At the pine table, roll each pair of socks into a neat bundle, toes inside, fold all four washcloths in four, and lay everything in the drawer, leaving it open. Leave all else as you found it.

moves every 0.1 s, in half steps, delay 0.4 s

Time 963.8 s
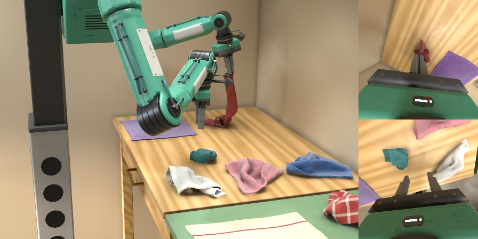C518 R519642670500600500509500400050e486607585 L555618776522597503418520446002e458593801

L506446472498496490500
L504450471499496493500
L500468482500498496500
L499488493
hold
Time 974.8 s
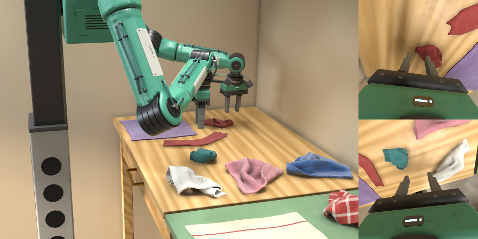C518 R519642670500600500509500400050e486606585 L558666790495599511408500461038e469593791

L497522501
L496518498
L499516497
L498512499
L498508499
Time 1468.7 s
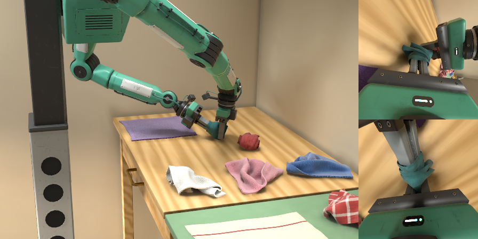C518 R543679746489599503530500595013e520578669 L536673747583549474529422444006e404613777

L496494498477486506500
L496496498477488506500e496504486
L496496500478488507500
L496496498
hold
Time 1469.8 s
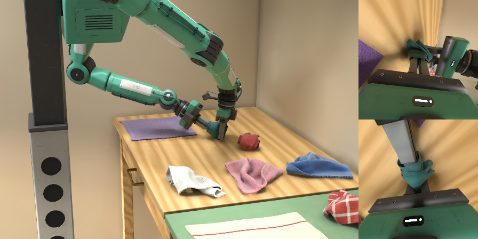C518 R543680746489599503530500595013e521577669 L535672747583550473544413477007e402615770

L496496498
L496494500
L494494499
L491494500
L490492502
L490492502
L488492501
L487492502
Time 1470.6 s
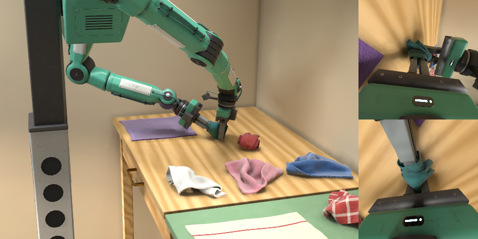C518 R543680746489599503530500595013e521577669 L534672748583550473544413476007e401615770

L487490502
L487490502
L487490502
L486490501
L483488502
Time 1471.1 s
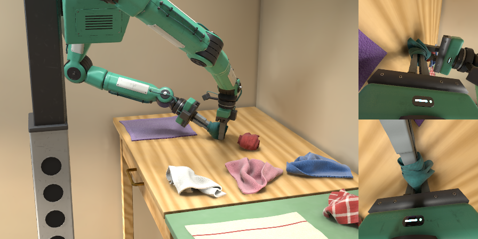C518 R544680746490599503530500595013e521577669 L532670749583550473544413476007e398614771

L479486505
L477484506
L474484507
L475484505
L483490502
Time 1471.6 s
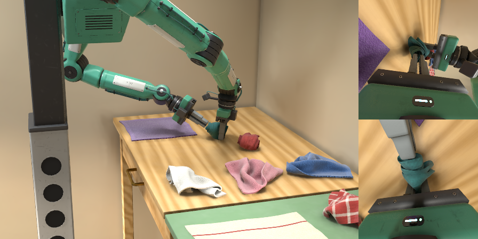C518 R544680746490599503530500595013e521577669 L528667750583549473544413477007e394613772

hold
hold
L499498497
hold
hold
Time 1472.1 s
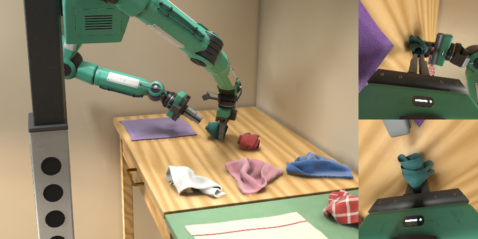C518 R544680746490599503530500595013e521577669 L523664752583549473544413477007e388610774

R497500496500500500510
R497500496500500500507
R497498496500500500510
R498498499
hold
hold
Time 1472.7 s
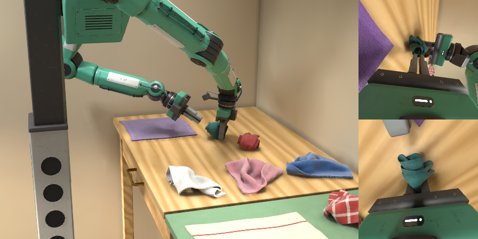C518 R544680746490599503531500595023e521577669 L523664752583549473544413477007e388610774

R499496497501500498506
hold
R499498497500500500506
R498498499
R497498501500500500506
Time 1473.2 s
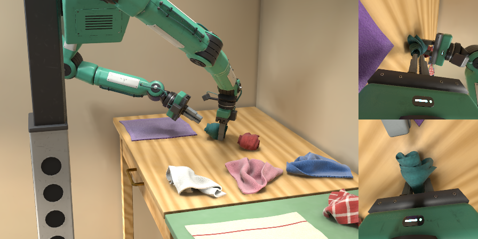C518 R544680746490599503531500595032e521577669 L523664752583549473544413477007e388610774

hold
R498498499500500500506
hold
R498496499500500500510
hold
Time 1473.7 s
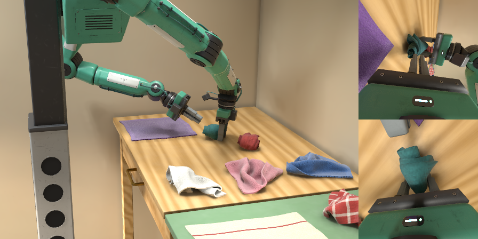C518 R544680746490599503531500595044e520577670 L523664752583549473544413477007e388610774

R499496497501500498510
hold
R499496497500500500510
R499494497
R499492497
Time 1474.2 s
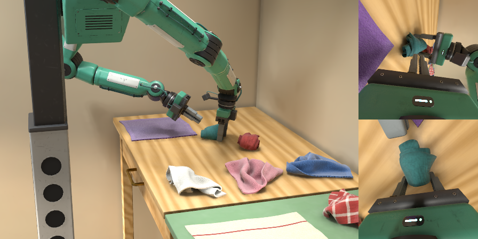C518 R544680747490599503531500595069e520577670 L523664752583549473544413477007e388610774

R501484498
R504476497500500500504
R507464495
R509454496
R510446494
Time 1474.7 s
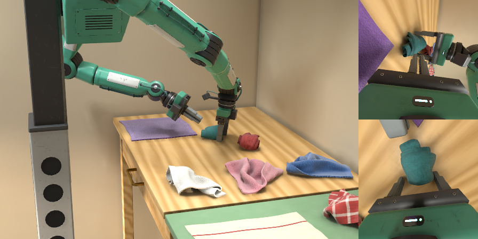C518 R544679747490599503530500595080e521576669 L523664752583549473544413477007e388610774

R506444492
R504442488e535466473
R499438486
R496434482
R493430476
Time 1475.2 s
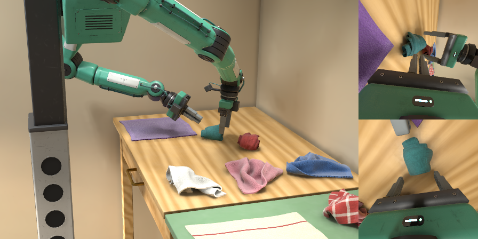C518 R546668746490599503530500595084e529571663 L523664752583549473544413477007e388610774

R490426472
R486426470e532458461
R491450479
R496480491
hold
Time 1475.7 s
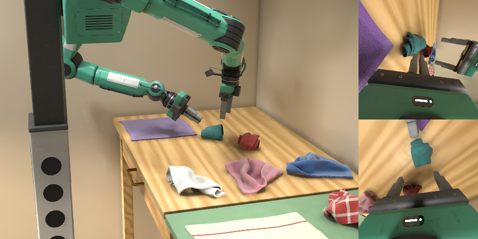C518 R546651741490599503531500595084e539561652 L523664752583549473544413477007e388610774

hold
hold
hold
L499484497479484493500
L501472498457466486500
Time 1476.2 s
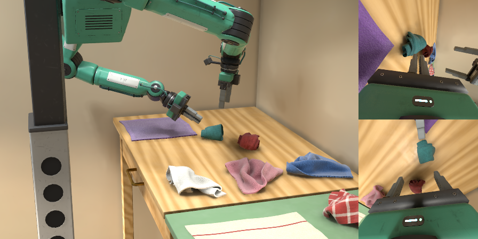C518 R544642738490599503530500595084e542557649 L523664752583549473544413477007e388610774

L498470504449458484500
L497472510448458486500
L494478515449460489500
L493480517448460491500
L492484516446462492500
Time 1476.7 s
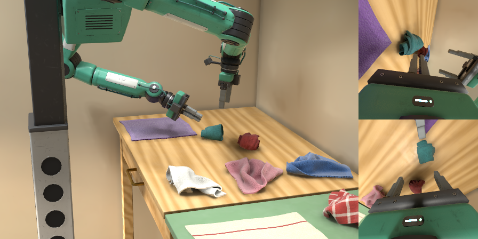C518 R544642738490599503530500595084e542557649 L523661752589539478540408502007e385610770

L491486513446464492500
L492486511444466491500
L492486507442468490500
L491486504443472488500
L493486501446476487500
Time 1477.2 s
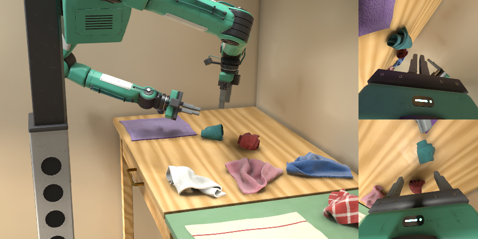C518 R544642738490599503530500595084e542557649 L522656756597524498521421557007e382609769

L496490500466484491500
L498494499488494496500
hold
hold
L500492496471498496500
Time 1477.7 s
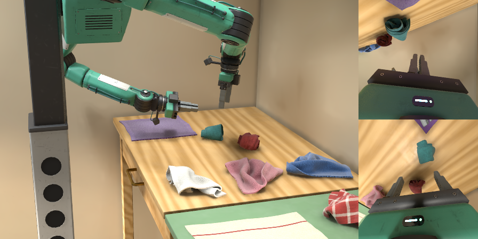C518 R544642738490599503530500595084e542557649 L520653758598517513494459591007e381609769

L499484493439494490500
L500482496427490488500
L498486499426490490500
L497490501424488494500e499498506
L498492504426488495500e497500496
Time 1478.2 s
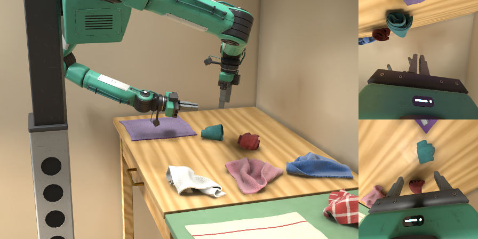C518 R544642738490599503530500595084e542557649 L520651758598516513491475596007e382608772

L499494506428486496500e497500494
L499496511428486498500
L498498512426484499500
L496498512426484499500
L496498512428484498500
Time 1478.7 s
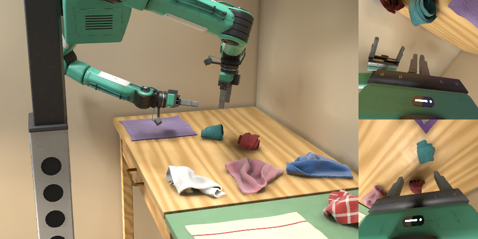C518 R544642738490599503530500595084e542557649 L520649759598517513481543588007e381607774

L496498512428482498500
L495496509428482498500
L495494509434484497500
L497496505458490498500
hold
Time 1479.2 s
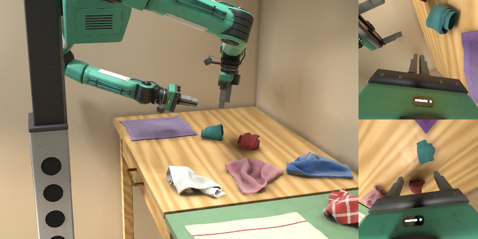C518 R544642738490599503530500595084e542557649 L520649762596524513473586543007e379607771

hold
hold
R496498498501508498503 L496498503470492497500
R495500497501516498506 L495498509438482497500
R495500497501520498500 L496498512425478496500
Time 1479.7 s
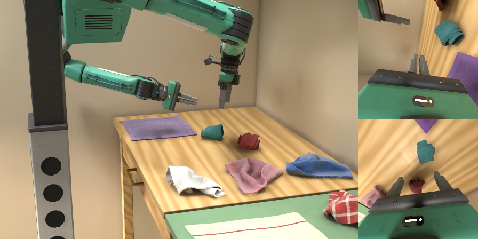C518 R544642738490599503530500595084e542557649 L519648764595528512472596497007e378607769

R495500497501522498500 L498496512425478496500
R495502497501522498500 L500496513426476499500
R495502497501522498504 L501496512426476499500
R496500498501522498500 L501498512428474500500
R496500498503520499500 L499498511428472503500
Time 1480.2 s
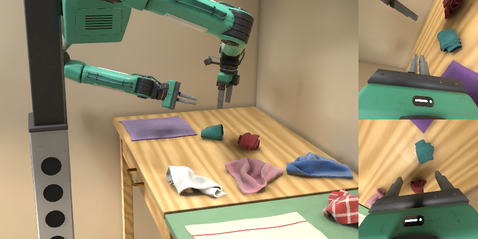C518 R544643738491599504540500592090e542557648 L519648766595530512477589460007e377607766

R495500497503520499500 L499500511428472507500
R495500497500522500504 L499502511429470510500
R496500498500522500500 L499506511430468513500e516500522
R496500498501520498500 L498506512432466514500e517502520
R495500497501520498500 L497504514434464517500e518504512
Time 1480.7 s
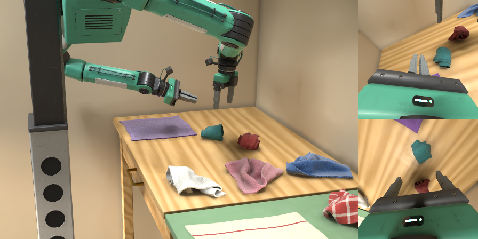C518 R543643738493599508559498581094e542559646 L519648770592539511497535406007e377607770

R495500497501520498500 L496504512440466520500e520508504
L497502505463480514500
R497500496500504500503
L498498499500498500500
hold
